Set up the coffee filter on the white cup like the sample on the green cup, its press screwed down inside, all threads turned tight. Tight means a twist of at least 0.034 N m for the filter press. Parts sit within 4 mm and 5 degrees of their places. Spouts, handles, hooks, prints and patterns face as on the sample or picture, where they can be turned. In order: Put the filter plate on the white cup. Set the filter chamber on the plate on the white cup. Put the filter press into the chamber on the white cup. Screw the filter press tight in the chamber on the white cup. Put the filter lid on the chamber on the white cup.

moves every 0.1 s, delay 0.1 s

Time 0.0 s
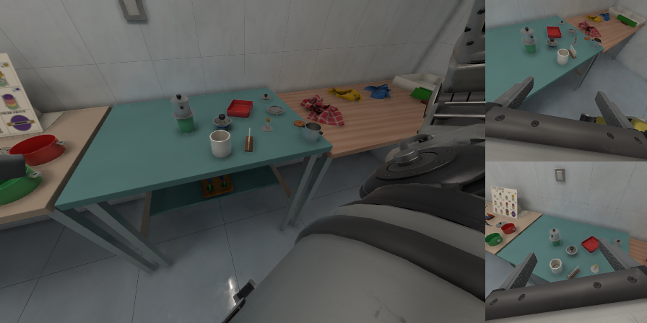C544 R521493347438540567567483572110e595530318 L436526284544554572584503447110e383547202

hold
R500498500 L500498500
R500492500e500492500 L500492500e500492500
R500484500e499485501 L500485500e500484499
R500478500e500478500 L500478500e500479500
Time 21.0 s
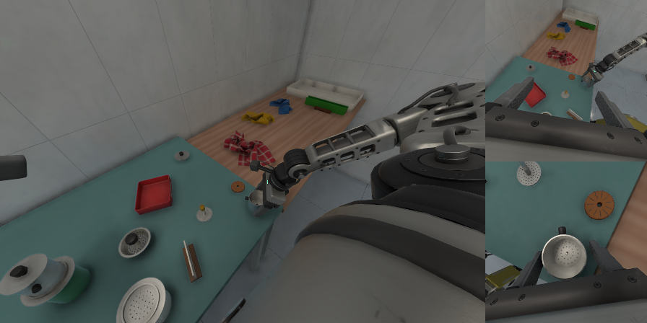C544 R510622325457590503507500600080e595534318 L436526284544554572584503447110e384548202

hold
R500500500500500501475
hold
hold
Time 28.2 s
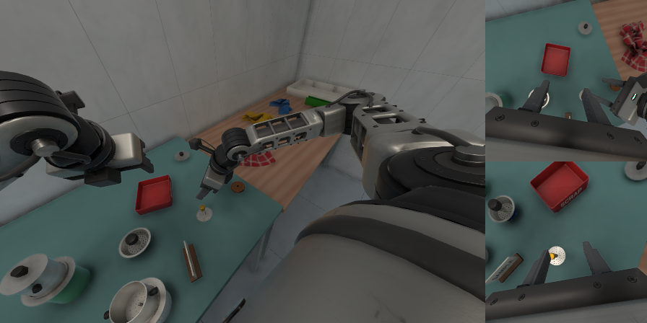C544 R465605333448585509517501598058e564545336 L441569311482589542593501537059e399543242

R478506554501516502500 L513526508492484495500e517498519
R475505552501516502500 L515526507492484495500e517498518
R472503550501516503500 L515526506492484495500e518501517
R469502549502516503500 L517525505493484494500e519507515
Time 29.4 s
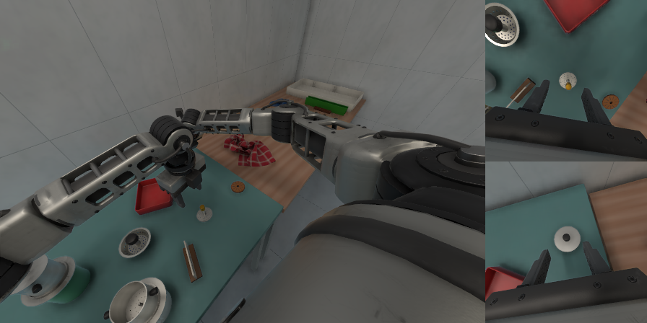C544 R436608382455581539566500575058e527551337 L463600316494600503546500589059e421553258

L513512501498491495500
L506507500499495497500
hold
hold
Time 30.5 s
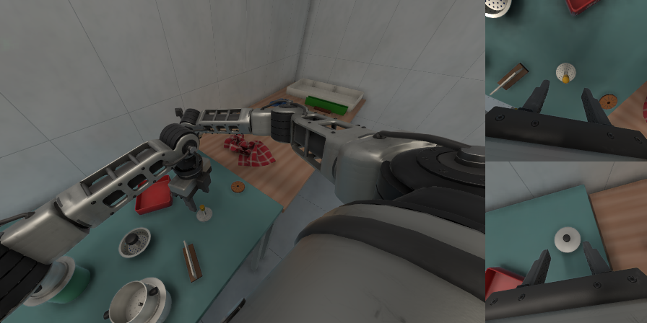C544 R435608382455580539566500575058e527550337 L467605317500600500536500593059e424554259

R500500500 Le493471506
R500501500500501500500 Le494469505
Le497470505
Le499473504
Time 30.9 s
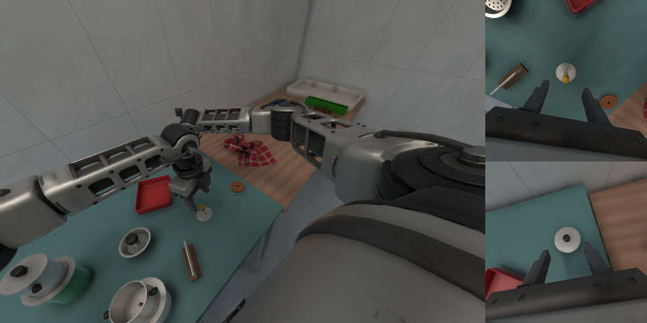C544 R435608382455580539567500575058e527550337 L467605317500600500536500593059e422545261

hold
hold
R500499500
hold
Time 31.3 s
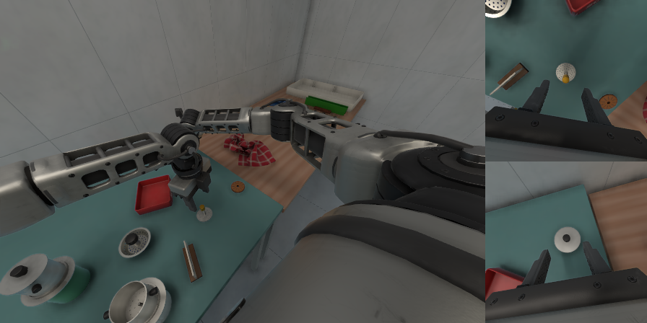C544 R435608382455580539567500575058e527550337 L467605317500600500536500593059e422538262

hold
L499512500
L499524500500500501474
L500527500
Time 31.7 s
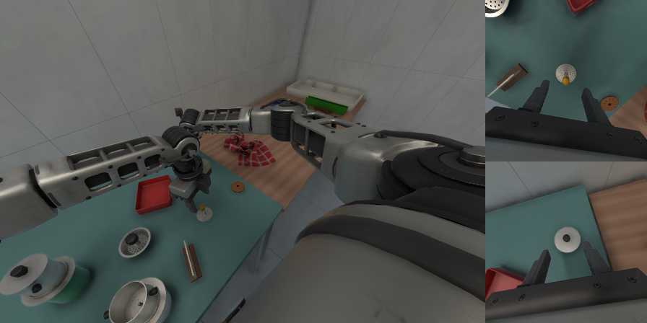C544 R435608382455580540567500575058e527550337 L467610317500600500536500593050e423541262

L500523500
L500516500
L499509500
L500504500
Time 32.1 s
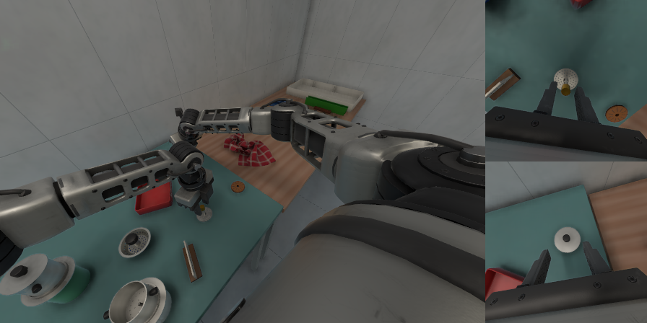C544 R435608382455580540567500575058e527550337 L467617317499600500536500593033e424544262

L500502500
hold
L500500500500500500475
hold
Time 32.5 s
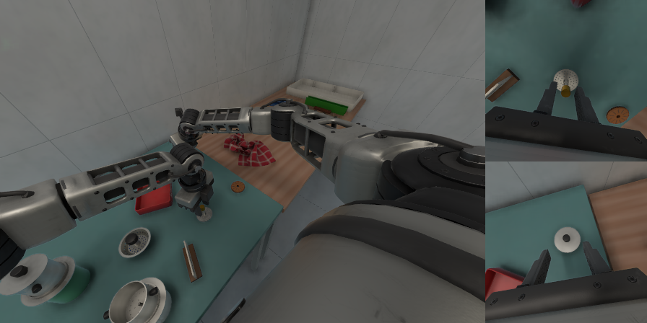C544 R435608382455580540567500575058e527550337 L467618317499600500536500593021e424545262

hold
hold
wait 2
L499486497500498500500
L498470493500495500500
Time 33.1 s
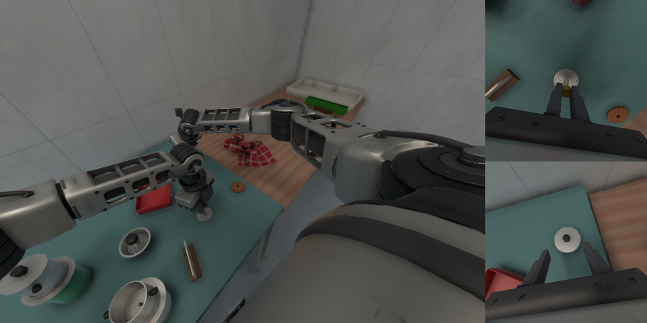C544 R435608382455580539567500575058e527550337 L467615316499600500535500594015e423543262

L496460488500491500500
L495456484500488500500
L493457478500486500500
L491460472499486500500e476475486
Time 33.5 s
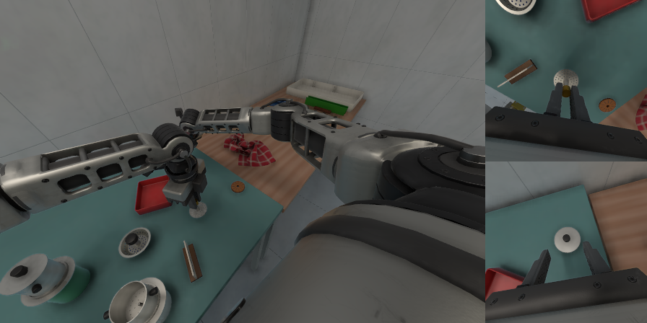C544 R435608382455580539566500575058e527550337 L465599311499600501522500598015e417536259

L489466467499486500500e475477482
L488471462499486500500
L486477458499486500500
L486481456499486500500
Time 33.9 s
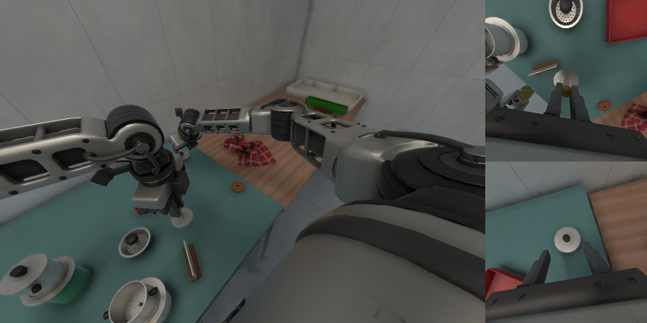C544 R435608382455580539566500575058e527550337 L461585296499600500501500600015e406526252

L486487456499486500500
L487490458499487500500
L489493466499490500500
L492495476499493500500
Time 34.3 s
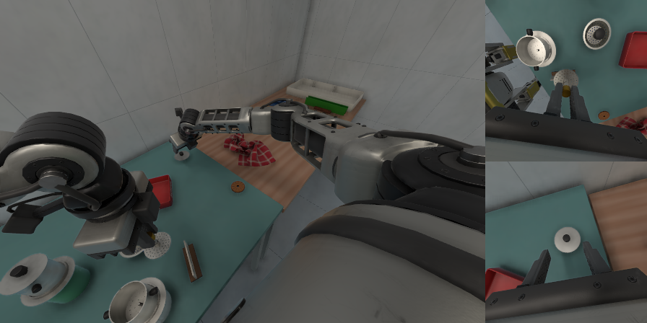C544 R435608382455580539566500575058e527550337 L455579278499600500481500598015e396522240

L496498488499496500500
L499500496
hold
hold
hold
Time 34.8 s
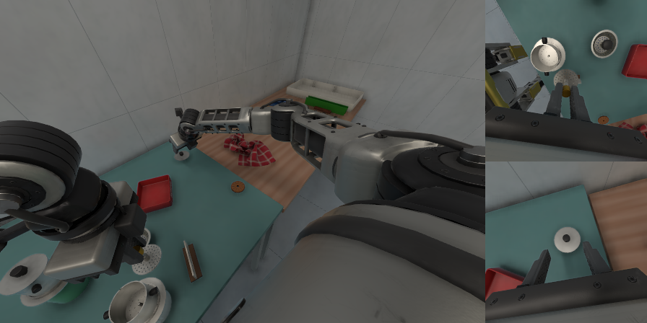C544 R435608382455580540567500575058e527550337 L453579273499600499477501597015e393521235

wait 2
L496500487
L492500474
L491502469
L492505471500500499500
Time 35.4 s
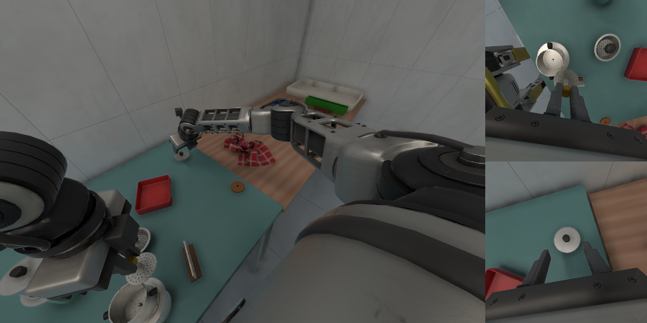C544 R435608382455580539567500575058e527550337 L452579267499600499477500597015e390521231

L494508479
L497510487
L499511494
L500512498
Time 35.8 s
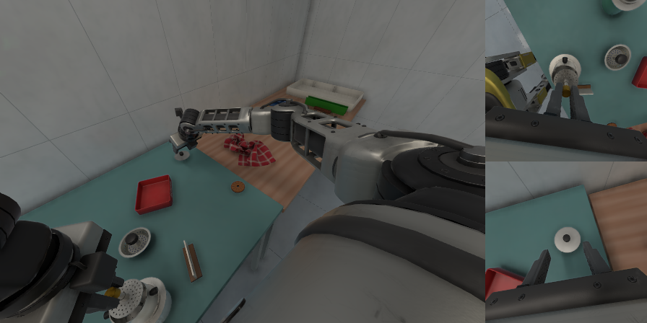C544 R435608382455580540567500575058e527550337 L449582258500600500477500597015e386524223

L500517500
L500522500
L500524500
L500523500
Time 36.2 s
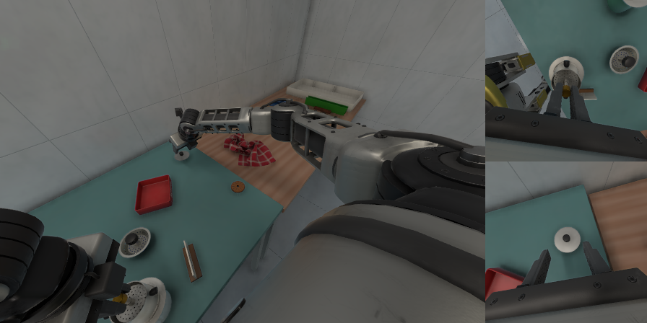C544 R435608382455580540567500575058e527550337 L449589258500600499477501597015e386528223

L500518500
L500511501e500503501
L500507501
L500506500
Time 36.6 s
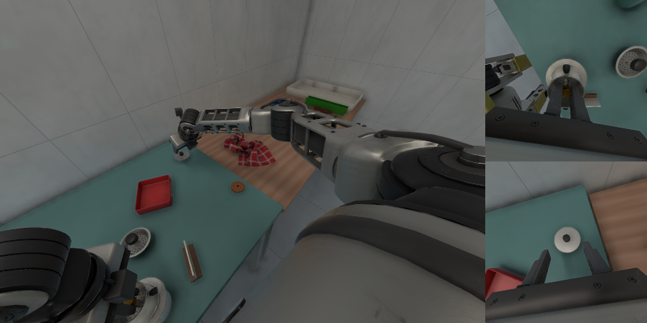C544 R435608382455580540567500575058e527550337 L449597258500600500477500597015e387532224

hold
hold
L500506499500522500500
L500506499500544500500
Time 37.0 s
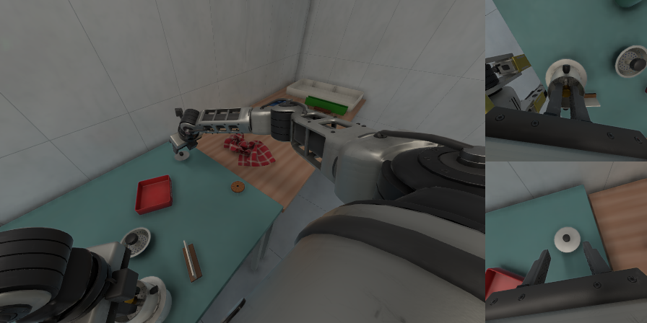C544 R435608382455580540567500575058e527550337 L449597258500600500488500599015e386532224

L500506499499552500500
R500500500 L499506499499553500500e501496502
L499506499499553500500e501495503
L499506499499553500500e501496502
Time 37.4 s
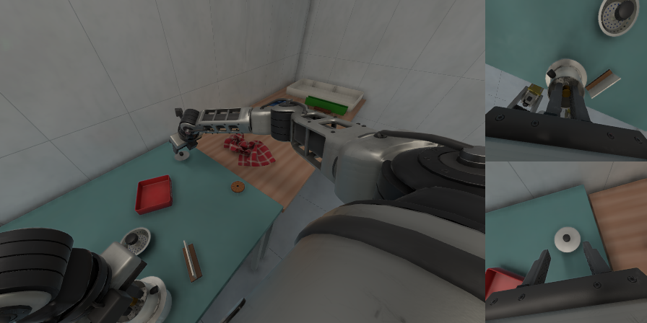C544 R435608382455580540567500575058e527550337 L449597258500600500561500579015e387530225

L499506499499553500500e501496502
L499506499499553500500e501497502
L499506499499553500500e501497502
L499506499499553500500e501497502
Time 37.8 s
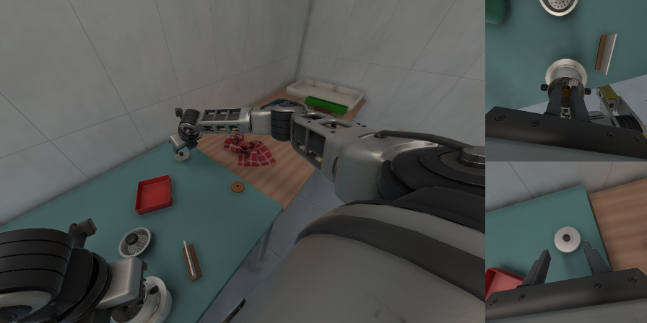C544 R435608382455580540567500575058e527550337 L449597258500600500599500513015e387527225

L499506499499553500500e502497503
L499506499499553500500
L499506499499553500500
L499506499499553500500
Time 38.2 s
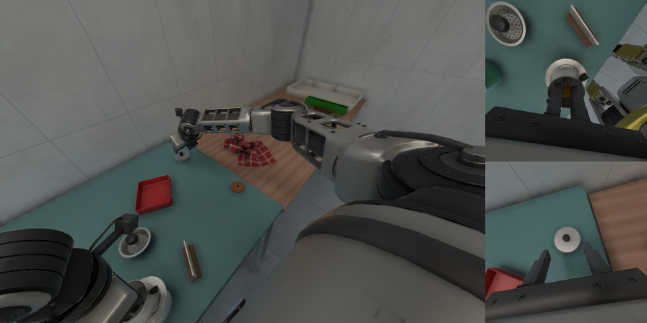C544 R435608382455580540567500575058e527550337 L449597258500600500580500440015e387525226

L499506499499554501500e502498504
L499506499499554501500e503495505
L499506499499553500500e502496503
L498506499499553500500e502499502
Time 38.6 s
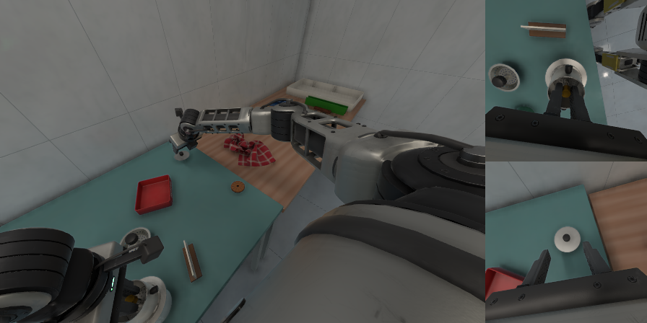C544 R435608382455580540566500575058e527550337 L449597258500600500523500403015e388523226

L498506499499553500500e501497502
L499506499499553500500
L499506499499553500500
L499506499499553500500
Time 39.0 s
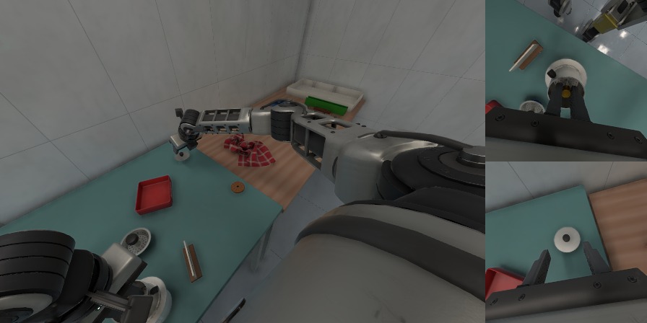C544 R435608382455580540567500575058e527550337 L449598258500600500440500420015e388521227

L499506499499553500500
L499506499499553501500e501497503
L499506499499553501500e502496504
L499506499499553500500e501497502
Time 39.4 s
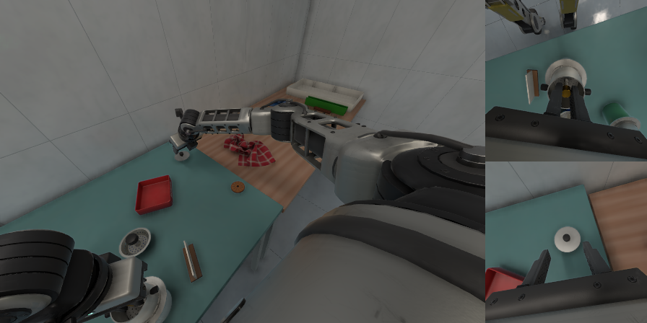C544 R435608382455580540566500575058e527550337 L449597258500600500403500476015e388519227

L499506499499553500500e502498503
L499506499499553500500e502499503
L499506499499553500500e501499502
L499506499499550500500e502499503
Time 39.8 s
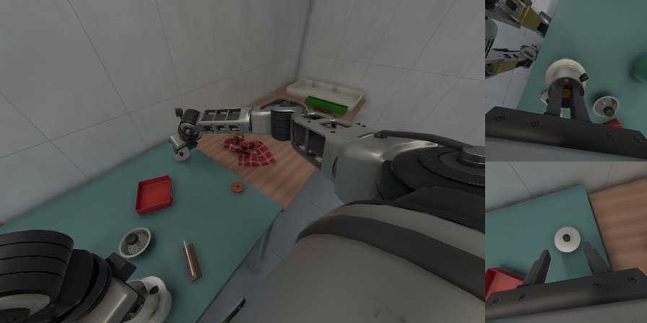C544 R435608382455580540567500575058e527550337 L449597258500600500419500559015e389516227

L500506499499532500500
hold
hold
hold
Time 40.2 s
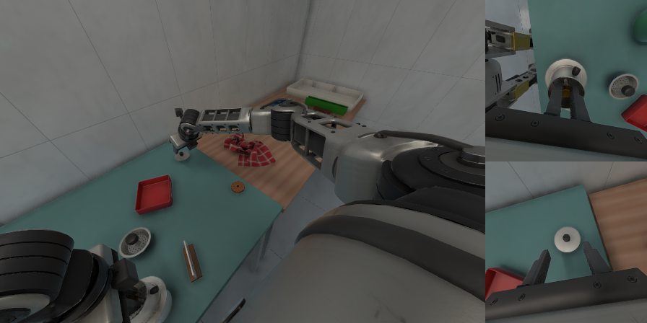C544 R435608382455580540567500575058e527550337 L449597258500600500439500579015e389516228

L499503499499501500510
L499501499499497500500
L499500499500477500500
L500499500500456501500
L500499500500446501500e500502501
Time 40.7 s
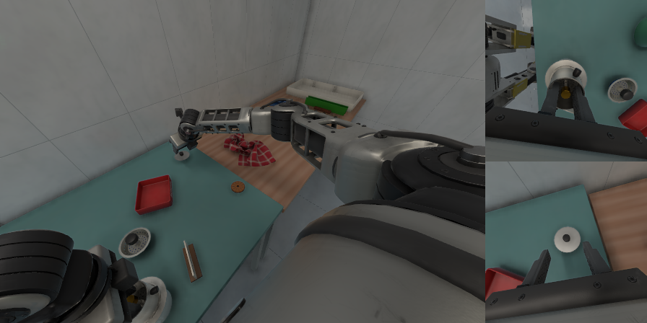C544 R435608382455580539567500575058e527550337 L449597258500600500423500563025e389517227

L500500501500444500500
L500500500500444500500
L500500500500444500500e500502500
L500500500500445500500
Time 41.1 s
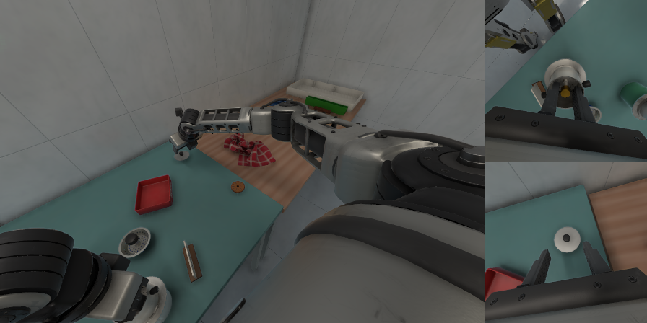C544 R435608382455580540567500575058e527550337 L449597258499600500400499497025e389518227

L500500500500445500500
L500500500500444501500
L500501500500444501500e501503502
L500501500501444500500
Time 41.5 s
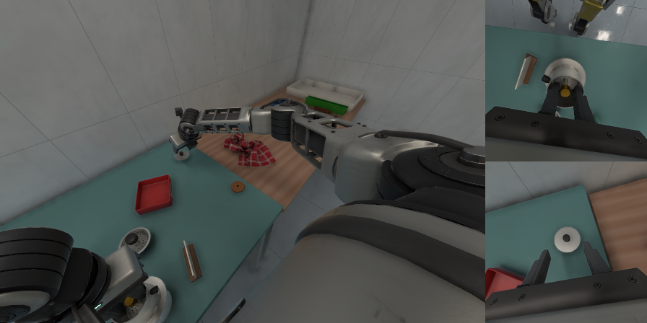C544 R435608382455580540567500575058e527550337 L449597258499600499435499424025e389519227

L500500500501444500500
L500500499500444500500
L500500500500445500500e499503499
L500500500500445501500
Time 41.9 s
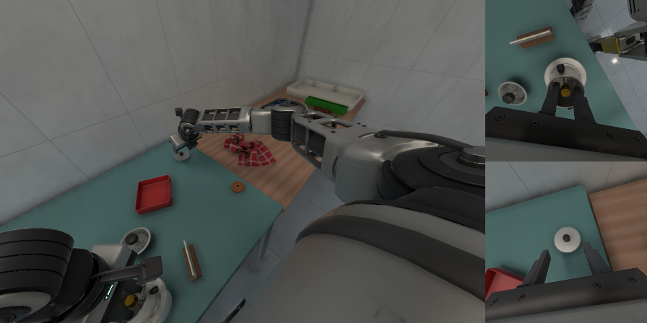C544 R435608382455580540567500575058e527550337 L449597258500600499522499402025e388521226

L500500500500444501500
L500501500500444500500e500505499
L500500500501444500500
L500500500501444501500
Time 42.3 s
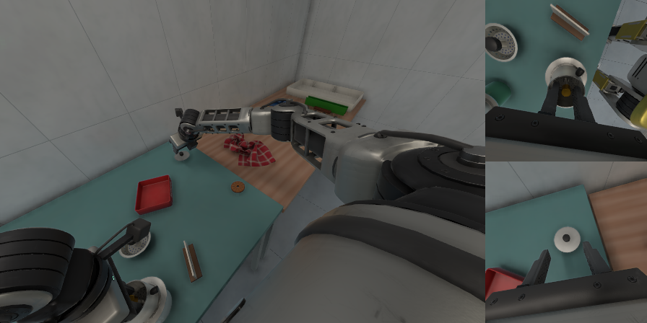C544 R435608382455580539566500575058e527550337 L449597258500600499587500450025e388523226

L500500500500444501500e499503500
L500500500500445500500
L500500500500445500500
L500501500500444500500e498504498
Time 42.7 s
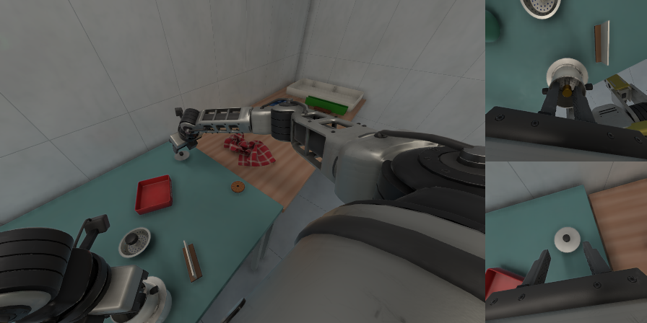C544 R435608382455580540567500575058e527550337 L449597258500600499598500520025e387524225

L500500500500444500500
L500500500500444501500
L500500500500444501500
L501500501500444500500e500504500
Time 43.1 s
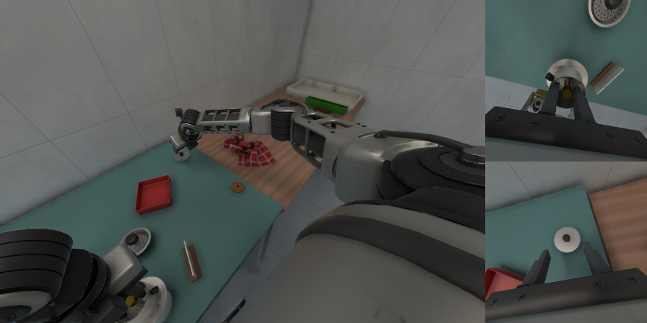C544 R435608382455580540567500575058e527550337 L449598258500600499542501591025e387528225

L500500500500448500500
L500501500500468500500
L500501500500488500500
L500500500
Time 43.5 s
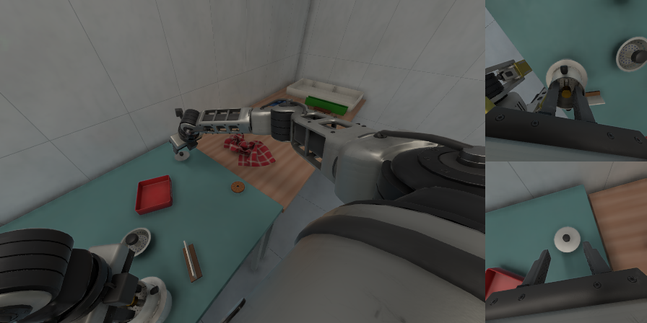C544 R435608382455580540567500575058e527550337 L449598258500600499484501599025e387529224

hold
L500500500500501500483
hold
hold
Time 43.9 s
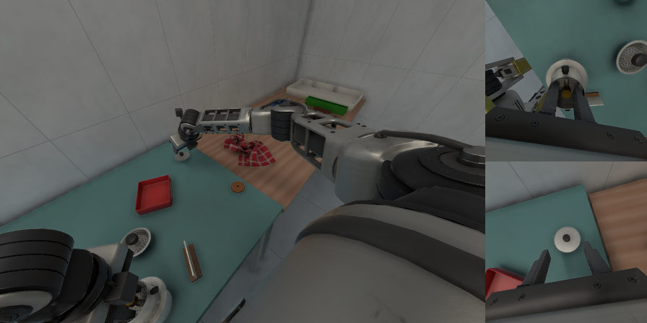C544 R435608382455580540567500575058e527550337 L449598258500600499484501599015e387529224

hold
L500500500500501500500
L500503500500507500500
L500505500500517500500
L500506500500533500500
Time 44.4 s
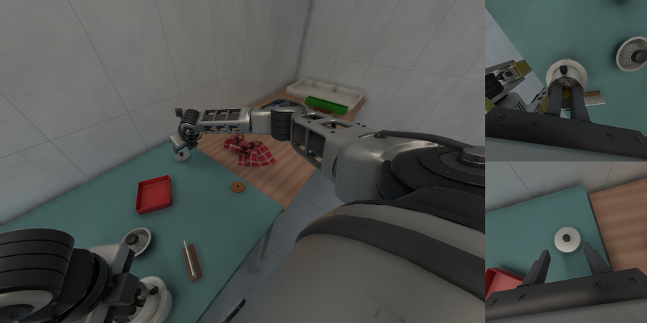C544 R435608382455580540567500575058e527550337 L449598258500600499491501600015e387529225

L500506500500547500500e500495502
L500506499500553500500e500493502
L500506499500555500500
L500506499499555500500
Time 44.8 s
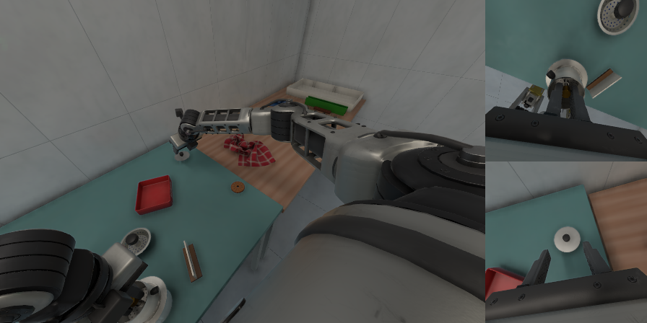C544 R435609382455580540567500575058e527551337 L449598258500600500564500577015e387527225

L499506499499555500500
L499506499499555500500
L499506499499555500500e502496503
L499506499499555500500e502496503
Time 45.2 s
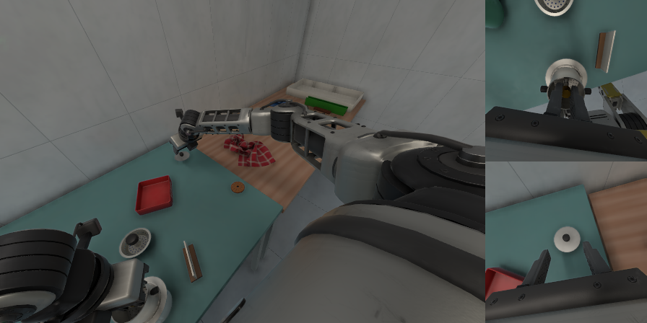C544 R435608382455580540566500575058e527550337 L449598258500600500600500507015e388524226

L499506498499555500500e501496502
L499506498499555500500e501497502
L499506499499555500500e502498503
L499506499499555500500e502499503
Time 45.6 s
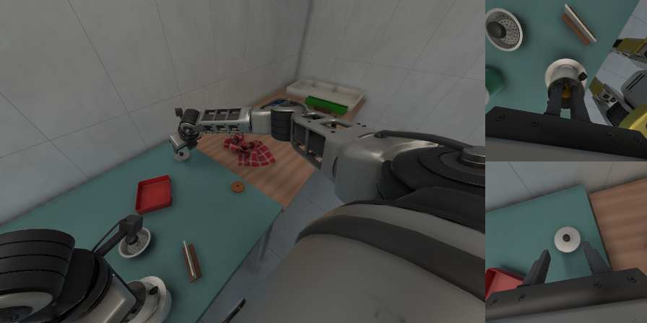C544 R435608382455580540567500575058e527550337 L449597258500600500574500433015e388521227

L499506499499555500500e502499503
L499506499499555500500e502497503
L499506499499555500500e502497503
L499506499499555500500e503498504
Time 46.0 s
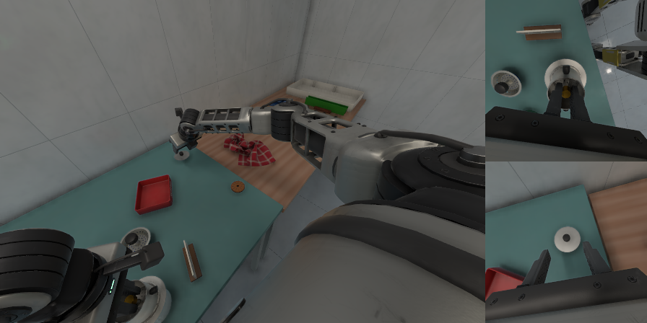C544 R435608382455580540567500575058e527550337 L449597258500600500502500400015e389519227

L499506499499555500500e502499503
L499506499499555500500e502499503
L499506499499555500500e502499503
L499506500499555500500e501498503
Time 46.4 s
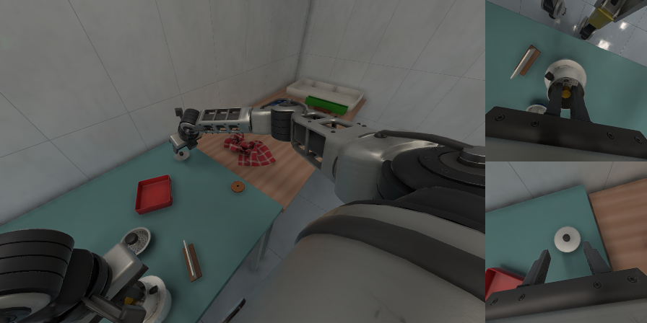C544 R435608382455580540567500575058e527550337 L449597258500600500437500422015e389517227

L499506500499555500500e501498503
L499506500500555500500e502499503
L499506499500555500500e503499503
L500506499499555500500
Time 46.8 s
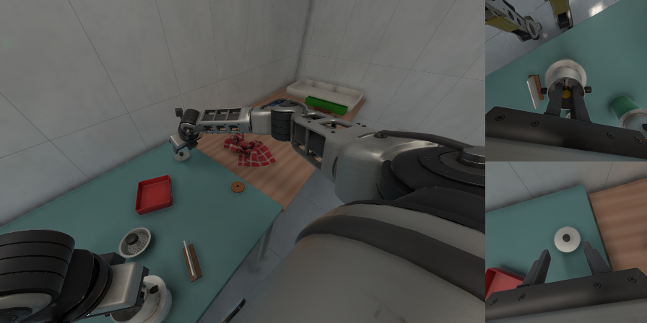C544 R435608382455580540567500575058e527550337 L449598258500600500400500492015e390516228

L500506499499555500500
L500506499500555500500
L500506499499552500500e502498504
L500506499499533500500
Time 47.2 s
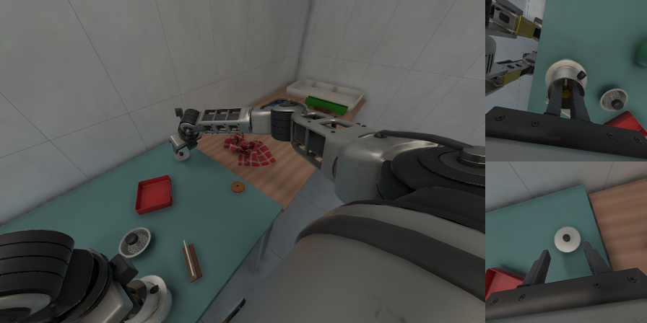C544 R435608382455580540567500575058e527550337 L449598258500600500431500573015e390514228

hold
hold
hold
L499503498499501500510
L499501498499497500500
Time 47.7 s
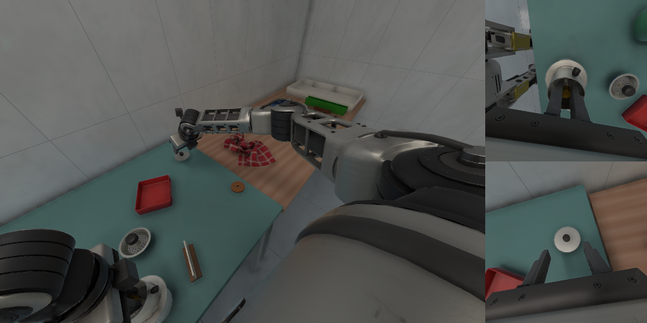C544 R435608382455580540567500575058e527550337 L449598258500600500439500579015e390513228

L500500499500477500500
L500499500500456501500
L500500500500447501500e500501501
L500500500500445500500
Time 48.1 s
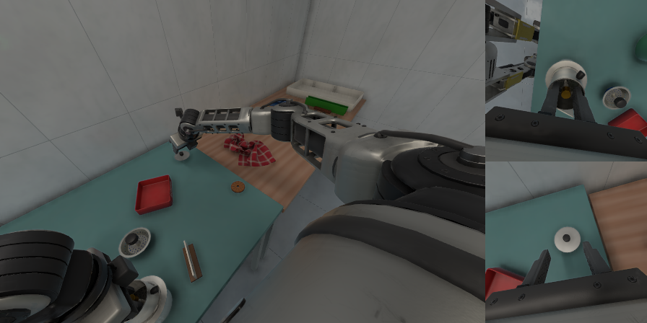C544 R435608382455580539567500575058e527550337 L449598258500600500417500556025e390514228

L500500500500444500500
L500500500500444500500
L500501500500444501500e500502501
L500500500501444501500
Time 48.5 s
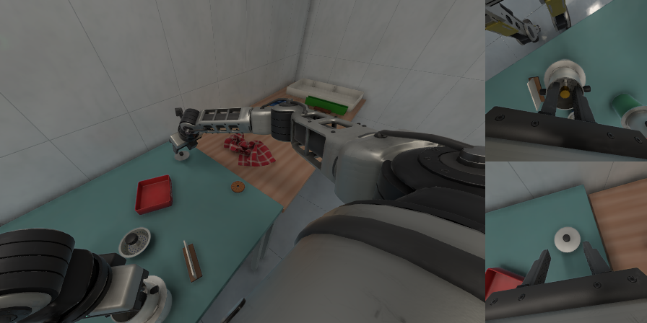C544 R435608382455580540567500575058e527550337 L449597258500600499403500477025e390516228

L500500500501444500500
L500500500500444500500e498503499
L500500500500444500500
L500500500500445500500
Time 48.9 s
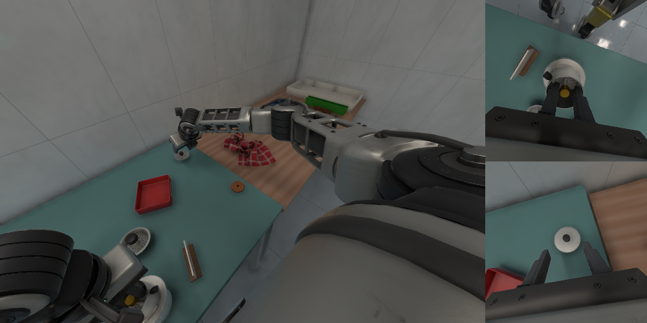C544 R435608382455580540567500575058e527550337 L449598258499600499461499408025e389517228

L500501500500445500500e499504499
L500501500500444501500
L501500500500444501500
L500500500501444500500e499503498
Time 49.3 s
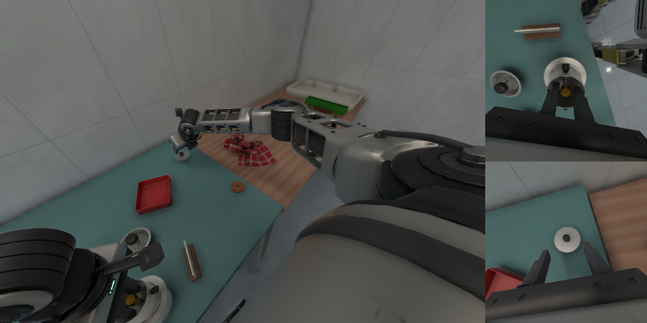C544 R435608382455580540567500575058e527550337 L449598258499600499541499409025e389519227

L499500500501444500500
L500500500500444500500
L501500500500444500500
L500500500500445501500e499502500
